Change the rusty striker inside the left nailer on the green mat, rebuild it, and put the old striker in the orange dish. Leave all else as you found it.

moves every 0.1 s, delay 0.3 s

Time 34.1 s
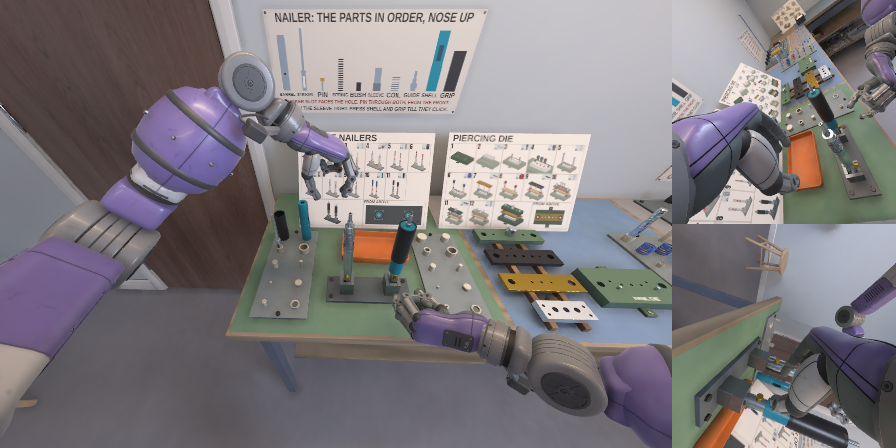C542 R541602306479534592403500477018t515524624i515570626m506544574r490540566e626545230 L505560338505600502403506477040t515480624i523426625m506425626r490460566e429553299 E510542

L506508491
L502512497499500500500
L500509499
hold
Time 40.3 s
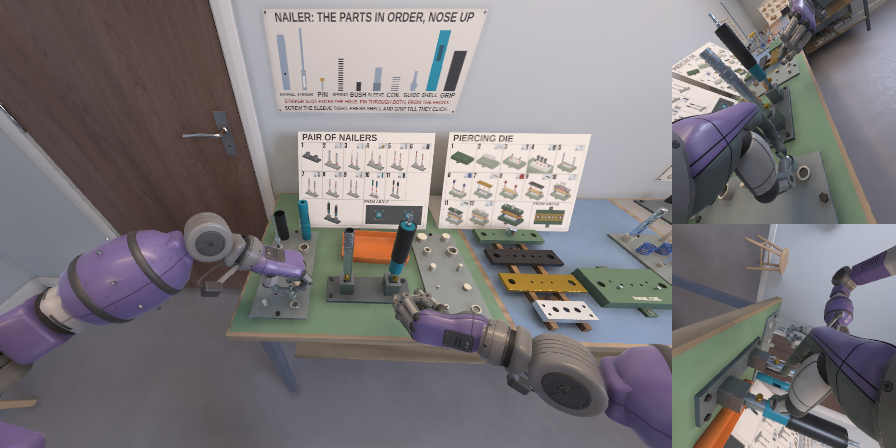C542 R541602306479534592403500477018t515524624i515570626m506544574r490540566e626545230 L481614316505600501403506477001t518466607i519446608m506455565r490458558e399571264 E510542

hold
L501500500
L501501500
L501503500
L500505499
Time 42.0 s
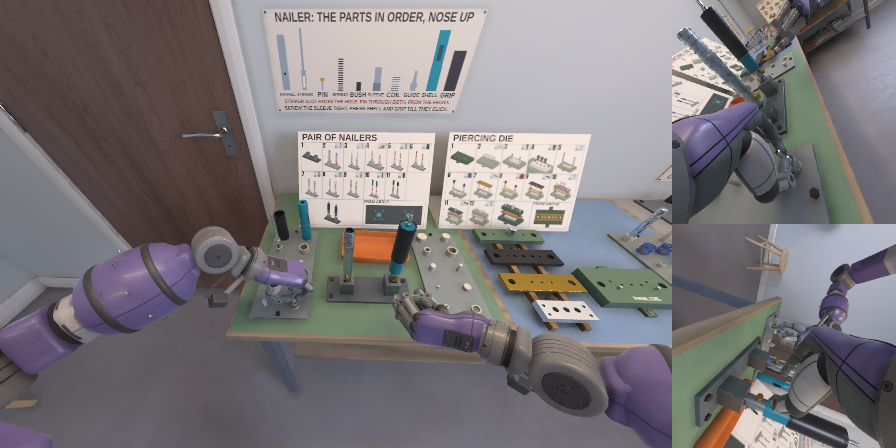C542 R541602306479534592403500478018t515524624i515570626m506544574r490540566e626545230 L481620316505600501403506477001t518466607i519446609m506455565r490458558e400573263 E510542

L500499500t500502500i500498500
L500498500t500503500i500497499
L500498500t500503500i500496500
L500494500t500508501i499489499m500501503r500501503
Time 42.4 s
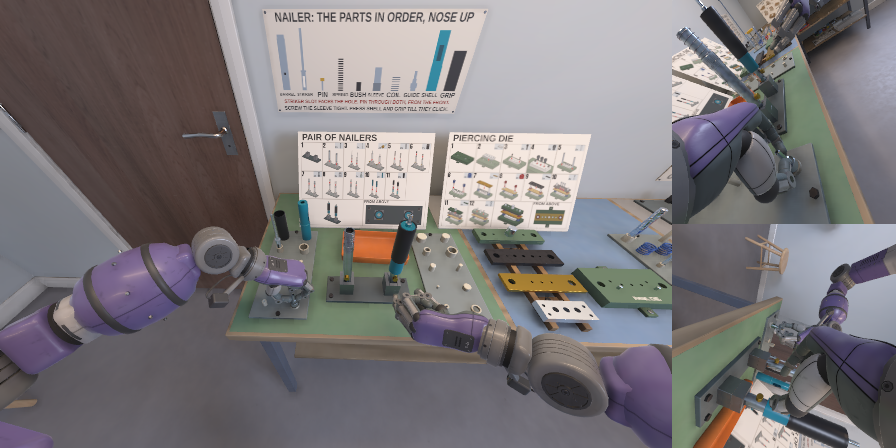C542 R541602306479534592403500477018t515524624i515570626m506544574r490540566e626545230 L481620316505600501403506477001t518467606i519445609m506455565r490458558e400573263 E510542

L500489500t499508500i498488500m500500506r500501505
L500482500t500504500m500501507r500501506
L500477500i499496500m500500506r500501505
L500478500
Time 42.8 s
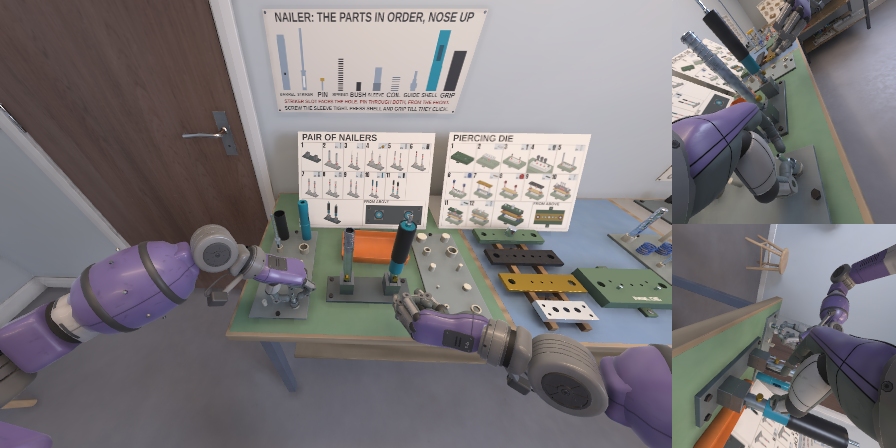C542 R541602306479534592403500477018t515524624i515570626m506544574r490540566e626545230 L481617316506600501403506477014t517475607i518435608m506456568r490459561e399572264 E510542

L500485500t500499500
L500493500m500500501r500500501
hold
hold
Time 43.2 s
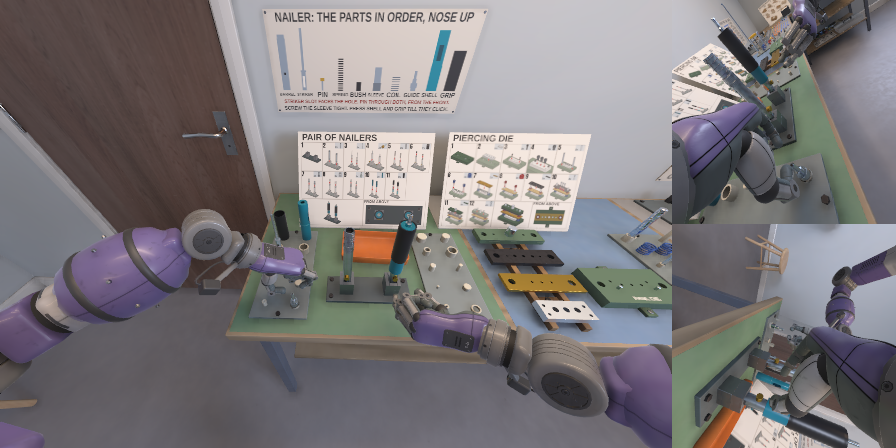C542 R541602306479534592403500478018t515524624i515570626m506544574r490540566e626545230 L481609316505600501403506477016t518475607i517431608m506456573r490460565e398569265 E510542

hold
Lt500501501i500499502m500500501
Lt500506508i500492510m499499511
Lt500519516i501478516m498489532
Lt499530516i504469514m499461547
Lt498530508i506474506m501441538
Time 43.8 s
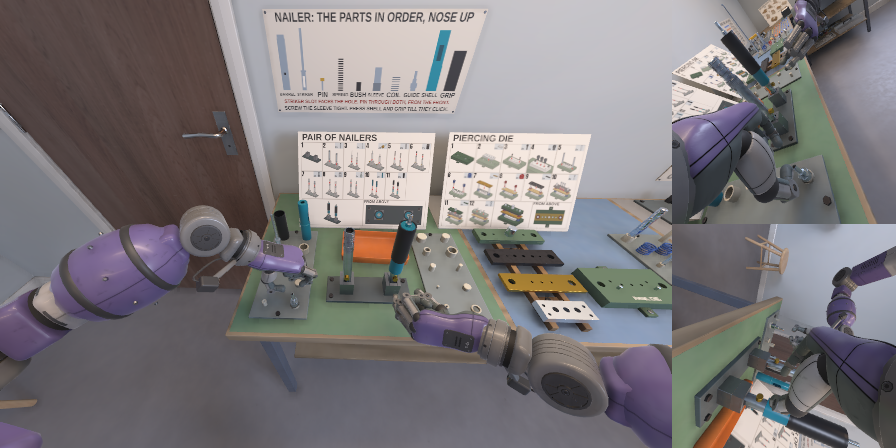C542 R541602306479534592403500477018t515524624i515570626m506544574r490540566e626545230 L481608316505600501403506477018t517476609i517429612m506457577r490460566e398569265 E510542

Li506486500m502452519
Lt499509498i504496499m502471503
Lt499504499i502498499m500489500
Lm500495500
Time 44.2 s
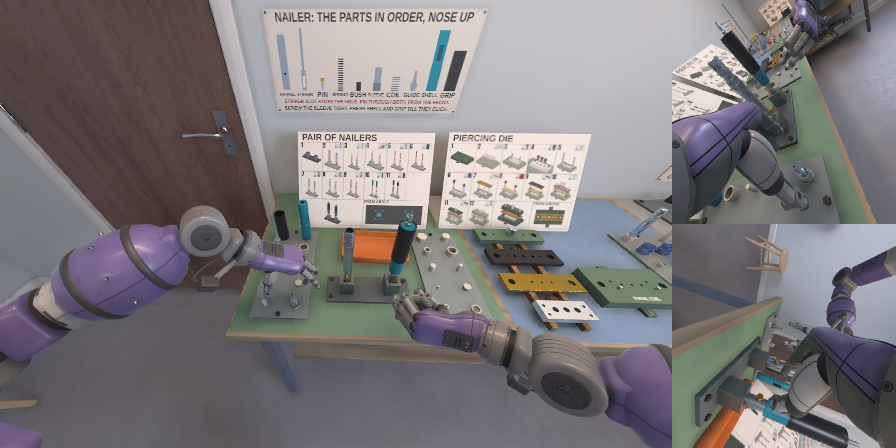C542 R541602306479534592403500478018t515524624i515570626m506544574r490540566e626545230 L481608316505600501403506477087t516506624i521397625m505412625r490460566e398569265 E510542

hold
Lt500498501i500499500
L500496500t500488502i500504500m500506500
L500491500t500483502i500509500m500511500
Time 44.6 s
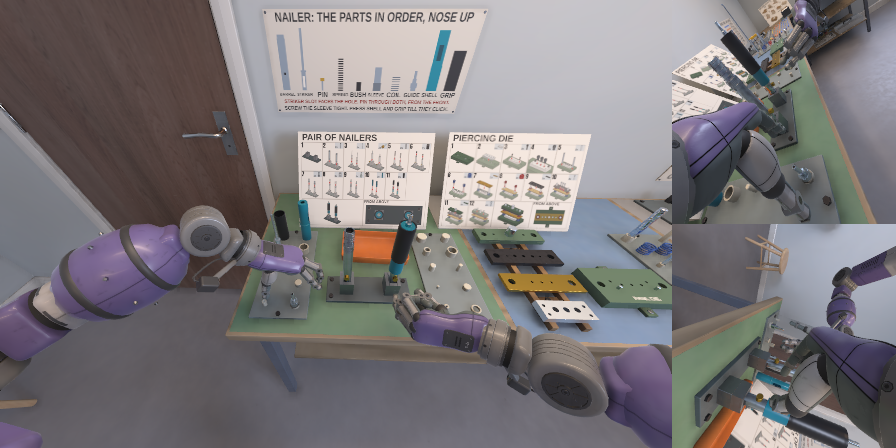C542 R541602306479534592403500478018t515524624i515570626m506544574r490540566e626545230 L481608316505600501403506477096t515513623i524398626m506394626r490460566e398569265 E510542

L500479500i500511500m500511500
L500467500t500491500i500510500m500511500
L500456500t500491500i500510500m500512500
L500450500t500490500i500511500m500512500
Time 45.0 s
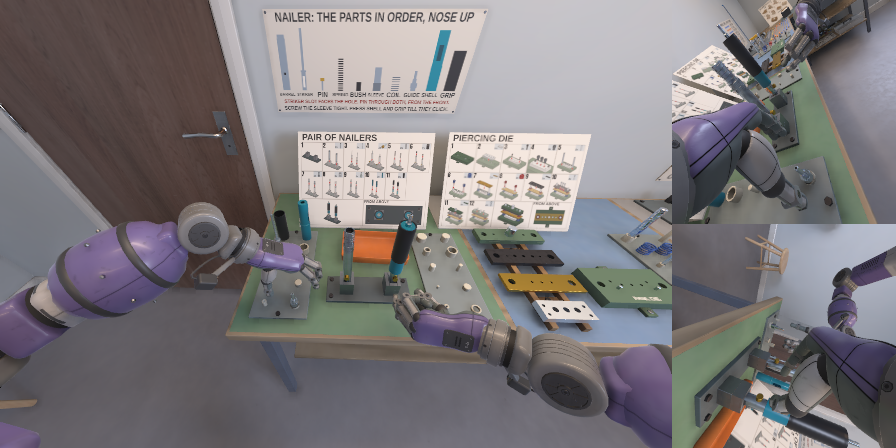C542 R541602306479534592403500477018t515524624i515570626m506544574r490540566e626545230 L481604316505600501403506477077t515497625i524407626m506404625r490460566e398568266 E510542

L503448501t500490500i500510500m500512500
L508451503t500491500i500511500m500512500
L519457507t500491500i500507500m500512500
L531468511i500506500m500506500
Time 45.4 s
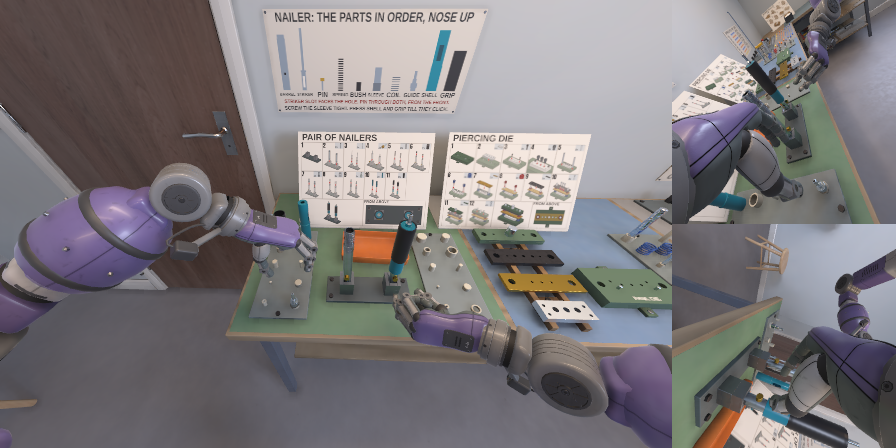C542 R541602306479534592403500478018t515524624i515570626m506544574r490540566e626545230 L481585316505600502403506477053t515487625i524419626m506418626r490460566e398562272 E510542

L541477514i500504500m500504500
L547483516t500498499i500504499m500502499
L546490516i500501500m500501500
L541498514
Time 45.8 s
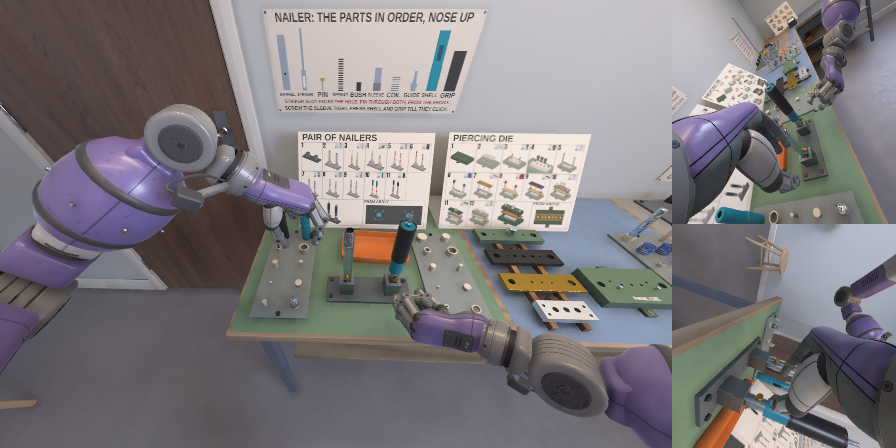C542 R541602306479534592403500478018t515524624i515570626m506544574r490540566e626545230 L493570320505600501403505477035t515478625i524428626m506428626r490460566e411560286 E510542

L529510510
L518524507
L508528503
L502522501
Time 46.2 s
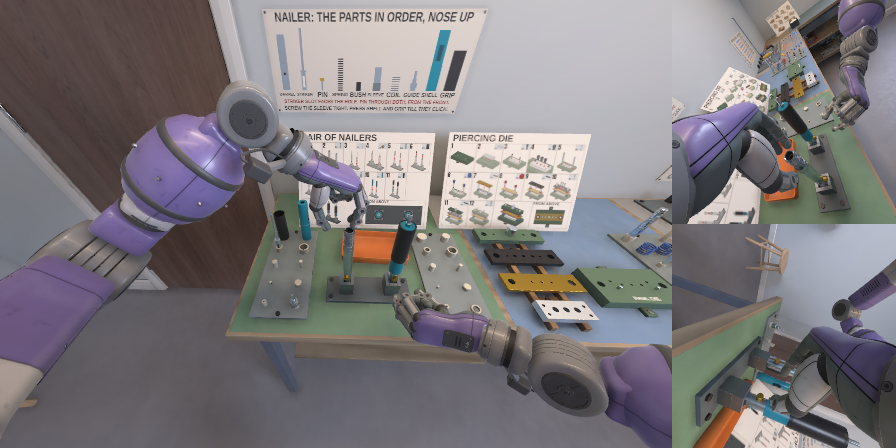C542 R541602306479534592403500478018t515524624i515570626m506544574r490540566e625545230 L509569326505600501403505478033t515477624i524429626m506429626r490460566e426560295 E510542

L500512500
L500506500
hold
hold
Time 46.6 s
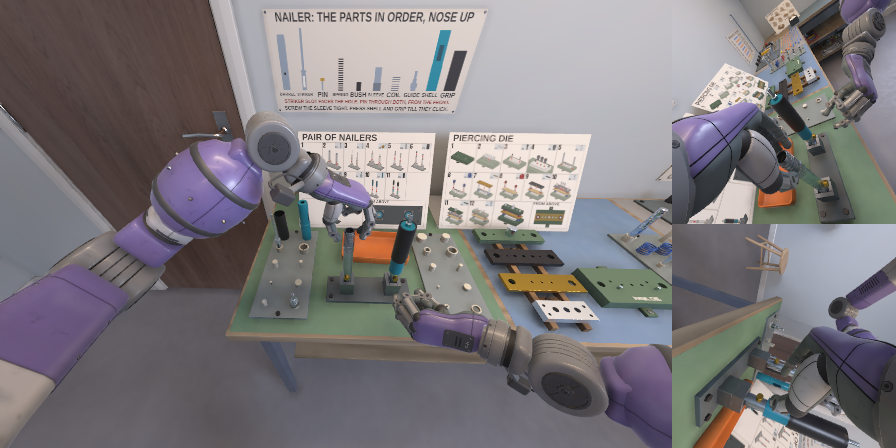C542 R541602306479534592403500478018t515524624i515570626m506544574r490540566e626545230 L512578327505600501403505477033t515477624i524429626m506429626r490460566e427564293 E510542

Li500502500m500501500
Lt500496501i500507500m500505500
Lm500505500
Lt500496500i500507499m500506499
Lt500494500i500507500m500506500
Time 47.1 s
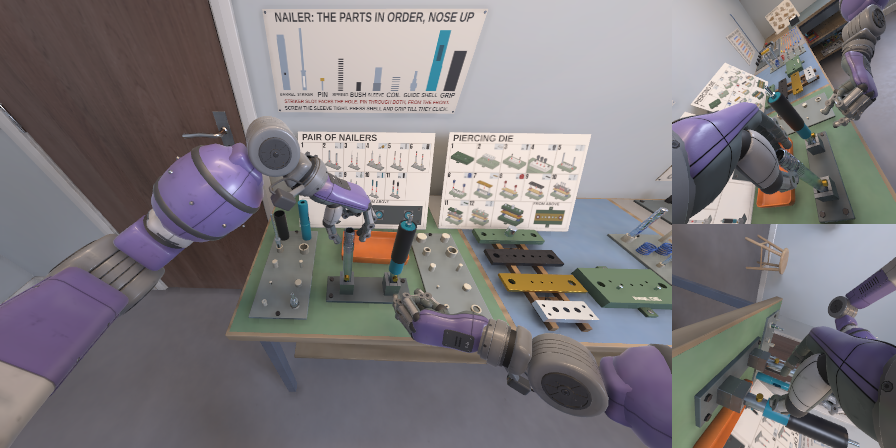C542 R541602306479534592403500478018t515524624i515570626m506544574r490540566e626545230 L512578326505600501403506477031t515477624i524431626m506430626r490460566e426565293 E510542

Lt500494500i500506500m500505500
Lt500495500i500505500m500505500
Lt500500499i500501500m500505500
Lt500495498i500504499m500502499
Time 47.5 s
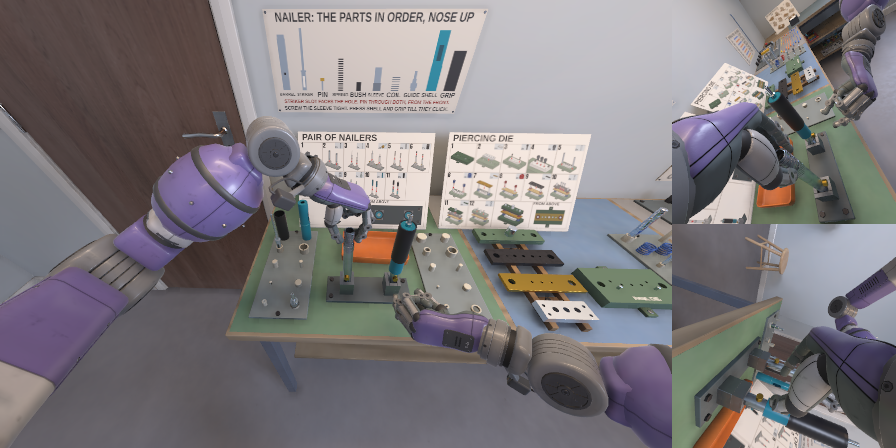C542 R541602306479534592403500477018t515524624i515570626m506544574r490540566e626545230 L512578326505600501403506477017t515471625i524439626m506438625r490460566e426565293 E510542

Lt501489497i499506498m500503498r500500498
Lt501485497i499507498m500503498r500500497
L500499500t501488497i499505498
L500497500i499506498r500500497
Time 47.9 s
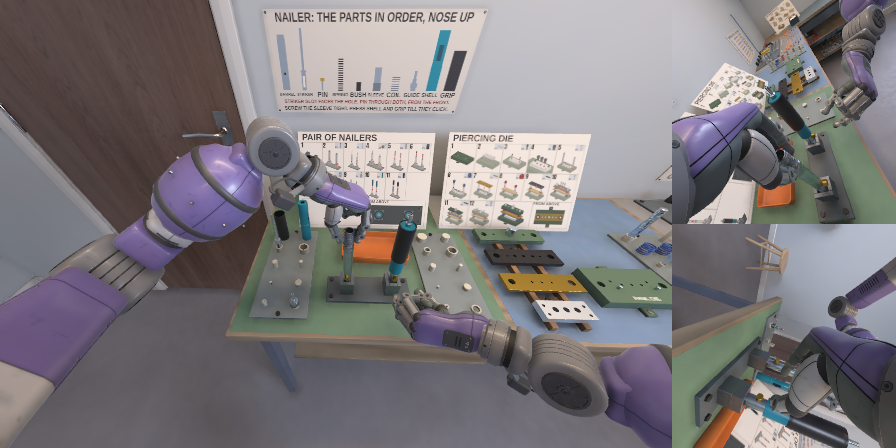C542 R541602306479534592403500477018t515524624i515570626m506544574r490540566e626545230 L512578326505600501403506477015t515471624i524441626m506439625r490460566e426565293 E510542

L500492500m500505498r500500497
L500488500
L500479500r500500497
L500467500
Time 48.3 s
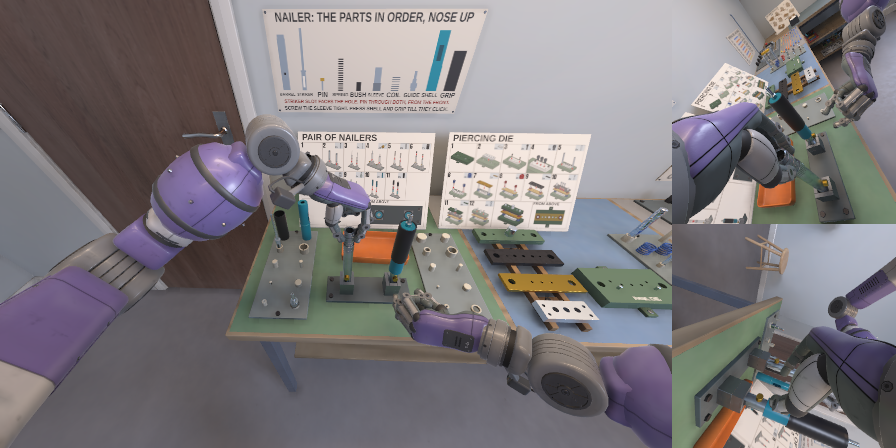C542 R541602306479534592403500477018t515524624i515570626m506544574r490540566e626545230 L512577326505600501403506477014t515469624i524441626m506439625r490460562e426564293 E510542

L496465500r500499497
L491474501
L483491502e487492498
L475509503t502490497m499505498r500499499
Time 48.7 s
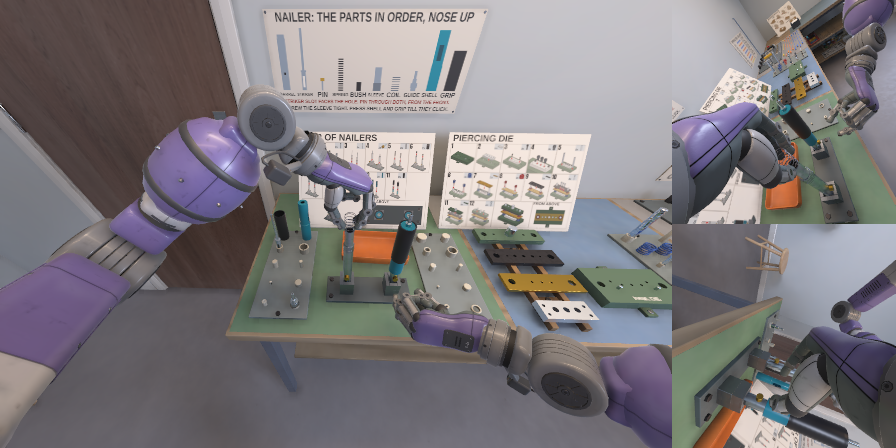C542 R541602306479534592403500478018t515524624i515570626m506544574r490540566e625545230 L511565326506600501403506477014t515469624i525441626m507439625r490460559e428558297 E510542

L468525503
L463533503
L462537503r500499499
L461539504
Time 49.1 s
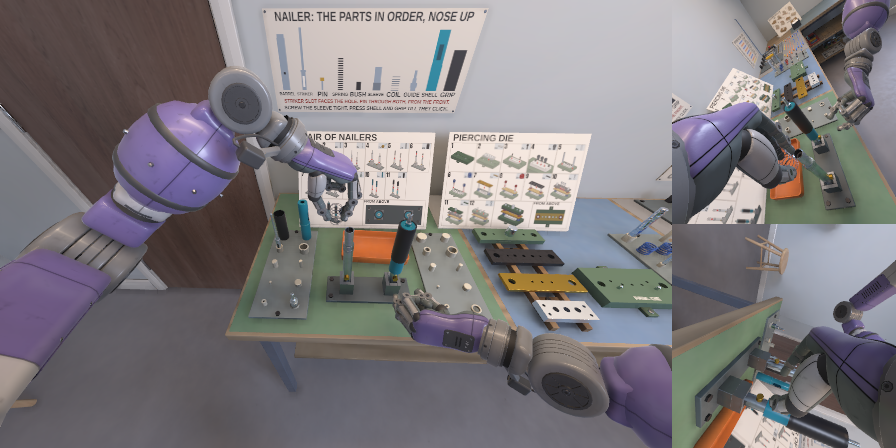C542 R541601306479534592403500477018t515524624i515570626m506544574r490540566e626545230 L501567327506600501403506477014t515469624i525441626m506439625r490458557e420558293 E510542

L465543503
L471546503t502489497i498507498
L481549502
L491552501500500501500t502488497
